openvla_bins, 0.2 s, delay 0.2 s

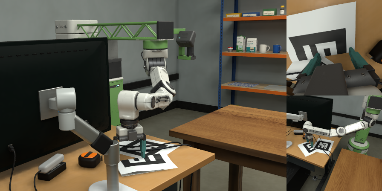R -51 238 1274, 2 98 21, -95 9 -31, 94. Camera 1250, -2 -98 -20

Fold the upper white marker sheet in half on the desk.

128 130 129 128 128 128 255
